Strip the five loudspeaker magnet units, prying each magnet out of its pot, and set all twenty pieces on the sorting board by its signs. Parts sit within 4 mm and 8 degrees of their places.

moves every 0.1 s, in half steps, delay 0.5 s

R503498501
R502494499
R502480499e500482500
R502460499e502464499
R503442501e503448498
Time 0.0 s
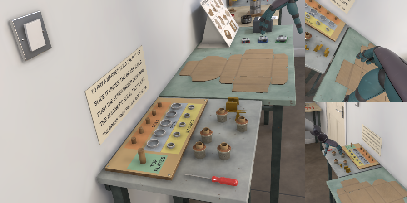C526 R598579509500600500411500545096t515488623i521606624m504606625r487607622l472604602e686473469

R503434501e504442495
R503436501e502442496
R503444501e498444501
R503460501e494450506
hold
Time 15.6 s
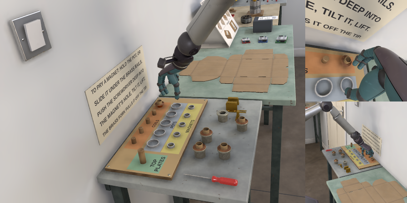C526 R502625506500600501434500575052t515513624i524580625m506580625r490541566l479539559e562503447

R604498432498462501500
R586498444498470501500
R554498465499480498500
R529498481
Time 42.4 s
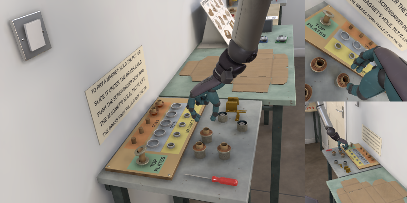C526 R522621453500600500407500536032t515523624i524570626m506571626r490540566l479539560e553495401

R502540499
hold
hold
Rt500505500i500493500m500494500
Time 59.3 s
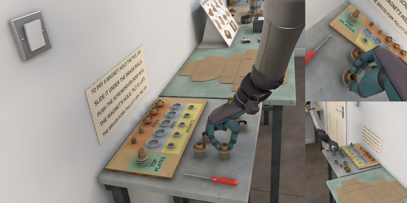C526 R530632431500600500407500536020t515528625i524561626m506565625r490540566l479539559e552512369

R479440516498508501500l500500498
R454436533498516501500r500500497l500500498e524424534
R425452554500524500500l500501498e512442549
R406472570500532500500e497466559
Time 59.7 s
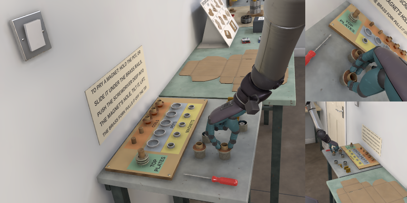C526 R531631431501600500407500536019t515529625i524562626m506565626r491540563l479539557e552511369

R394488577502536499500r499501498l500501498e485484571
R389496580500536500500e479494581
R387496581501536502500e478498591
R388498582501536502500r500502499e480502601
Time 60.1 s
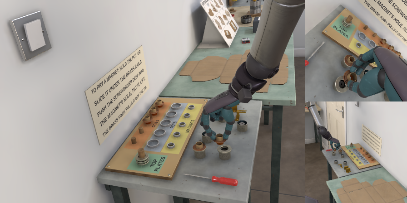C526 R525622435500600500409501542019t515529625i523562626m506565626r491540560l479540554e556500374

R388496582501538502500
R388498582501538502500
R387496581501538502500
R389498580500538500500
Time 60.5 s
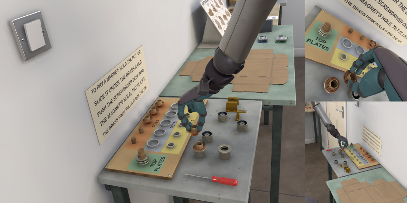C526 R509621445501600500418501557019t515529625i523562626m506565626r490541558l479541552e554498383

R391498579500536500500
R398502575500534500500
R423518558501526502500
R452534537501518502500
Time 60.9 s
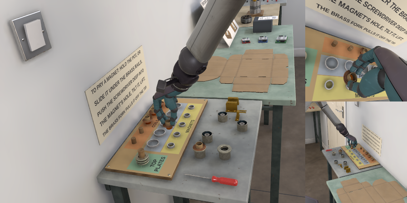C526 R489621460501600500433500574019t515529625i523562626m506565626r490542557l478541552e550500405

R479534516
hold
hold
hold
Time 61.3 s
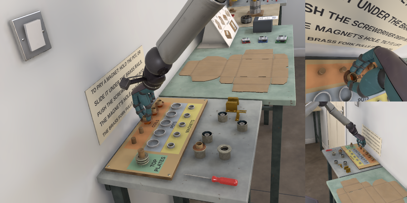C526 R472622472501600500448501586019t515529625i523562626m506565626r490542557l478541552e546511419

hold
R502502503
R504504507
R504512507
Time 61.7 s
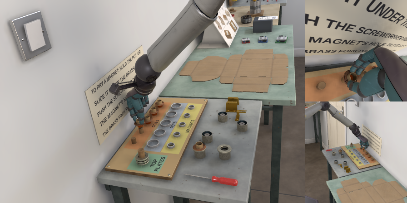C526 R469627474501600500452500588019t515529625i523562626m506565626r490542557l478541552e544517420

R503518505
R504530502
R504536502e494530510
R504530502e495526507
hold
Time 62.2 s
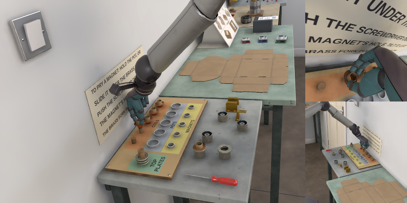C526 R469627474500600500452500588019t515529625i523562626m506565626r490542557l479541552e544518421

hold
Ri500498499
hold
hold
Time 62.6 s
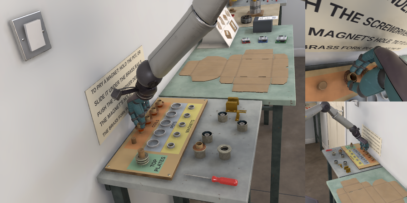C526 R469633474501600500452500588016t515529625i523561625m506561624r490542557l478541552e543521421

Rt501507498i500499500m500501500
Rt500503499i500503500m500504501r500500502l500500503
Rt500498499i500507500m500507501r500498506l500499503
Rt500496500i500508501m500508501r500499504l500498506
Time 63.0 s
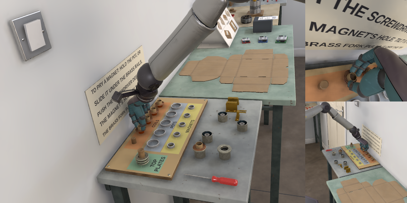C526 R469633474500600500452500588015t515529625i523560625m506560624r490542557l479541552e543522421

Rt500496500i500508501
Ri500504500r500500502l501499504
R505482497t500487500i500511500m500510500
R509452495t500485500i500512500m500512500r500500502
R528438480t500489500r500500502
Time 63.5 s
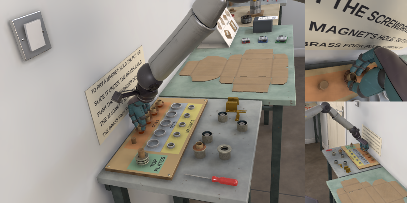C526 R469633475500600500452500588021t515528624i523563625m506565625r490541561l478540555e543522422

R561446458500502500500t500497500
R594468435500504500500
R614484421r500499501
R621492417500506500500
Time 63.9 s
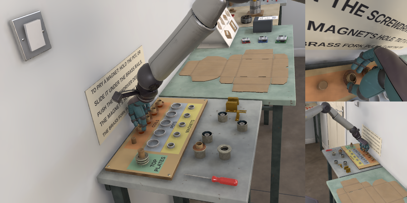C526 R469633475501600500452500588038t515520624i523573625m506573625r490541564l479538559e543520421

R623496416
R623496416499506498500
R623496416499506498500
R624496418
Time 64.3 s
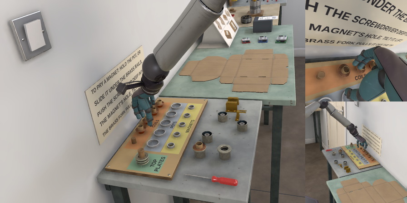C526 R478625468500600500453500588052t515513624i523580625m506580625r490541565l479539560e546508409

R624496418500506500500
R622498419
R619496418500506500500
R608498427
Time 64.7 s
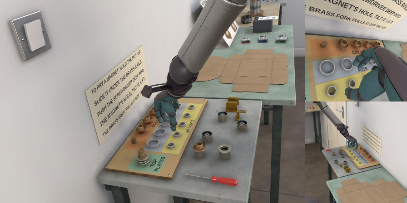C526 R497624454500600500455500589052t515513624i523580625m506581625r490540566l479538560e550502389

R588498440
R562498460
R535498477
hold
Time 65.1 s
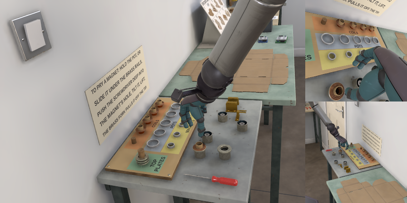C526 R517624441500600500458500591052t515513624i523580625m506581625r490540566l479538560e558502368

hold
hold
R501526502
R499550503
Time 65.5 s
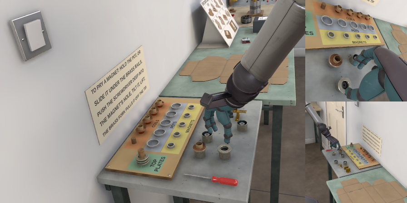C526 R530624431500600500459500591052t515513624i523580625m506581625r490540566l479538560e564503357

R499564503500502500500
R501558502
R503538501
hold
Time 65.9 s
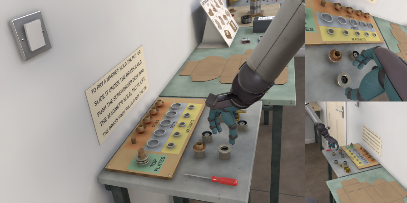C526 R531624430500600500459500591052t515513624i523580625m506581625r490540566l479538560e565502356

hold
Rt500505500i500495500m500495500
hold
Rt500505500i500495500m500495500
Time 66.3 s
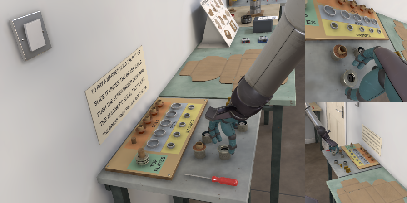C526 R531634431501600500460500592052t515513624i523580625m506581625r490540566l479538560e561513354

Rt500504500i500495500m500495500
Rt500504500i500495500m500495500
Rt500504500i500495500m500495500
Rt500504500i500495500m500495500
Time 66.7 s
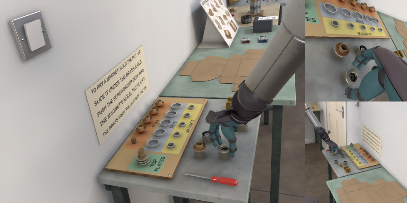C526 R531635431500600500460500592045t515517624i523577625m506577625r490540566l479539560e560514354

Rt500499500i501500500m500495500
Rt500503500i500499500m500499500
Rt501508498i500497499m500499499r500501498l500501498
R503496501t501510498m500499499r500500497l501500497
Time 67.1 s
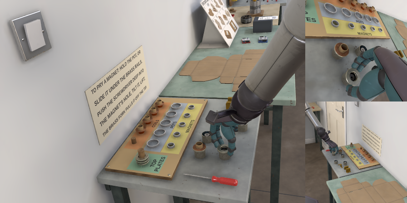C526 R531635431501600500460500592035t515520625i523571626m506571625r490540566l479538560e560514354

R501480502t500507499
R498460501500498500500t500506499i499495499m500496499r500500497l501500497
R483440503500492500500r500500497
R463430503500484500500t501507499l500500498
R431446505500472500500r500501497l500501498
R405468503500464500500e486472545
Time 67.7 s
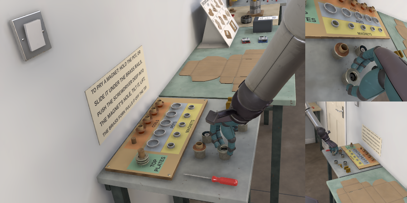C526 R531635431501600500460500592034t515522624i524571625m506571625r490541564l479539558e560514354

R389488503500458500500t500508499
R382496503498456501500r499501498l500501499
R383498505498454501500l500501499
R381498506499454503500t501509499m500496499l500501499
